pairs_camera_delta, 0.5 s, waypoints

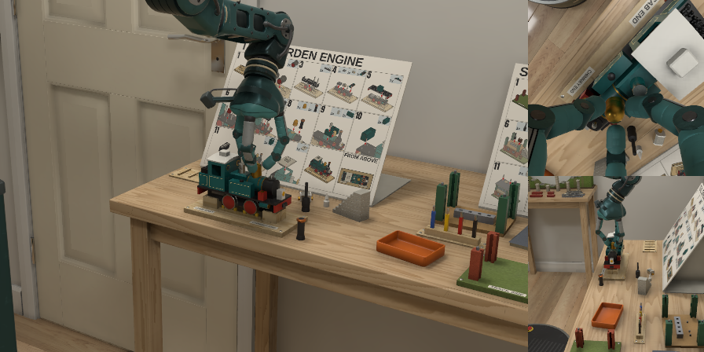R -14 -27 1628, -2 94 33, 32 -31 90, 23, tips 0 -20 152, 16 10 152, -17 10 153. Base. Camera 1433, 2 -94 -33

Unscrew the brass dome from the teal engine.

position x=+0 y=+0 z=-1 rotation rx=-1.3 ry=+53.9 rz=+18.7 grip=-1 thumb thumb_x=+0 thumb_y=+0 thumb_z=+0 index index_x=+0 index_y=+0 index_z=+0 middle middle_x=+0 middle_y=+0 middle_z=+0 | base forward=+0 left=+0 turn_left=+0.0
